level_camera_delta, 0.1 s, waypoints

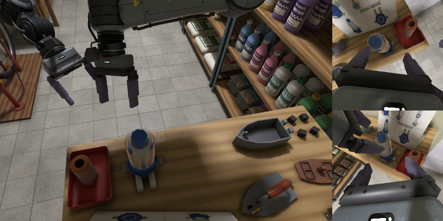R -221 451 410, 61 58 -53, -66 0 -75, 94. L -116 436 366, 6 84 -53, -88 29 37, 94. Base. Camera 710, 3 79 61, 100 -4 0

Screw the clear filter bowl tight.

R501500500 L495496512490487501500 B499500500
